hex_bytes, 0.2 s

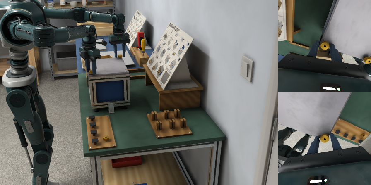R -254 587 1603, 0 100 1, 73 0 -69, 37. L -121 585 1864, 0 100 0, -94 0 -33, 37. Base. Camera 1641, -1 41 91, 100 2 0

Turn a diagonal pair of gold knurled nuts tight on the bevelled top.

7FE80B7FE7F07F924DA988008008008067FA2ADA95800800800
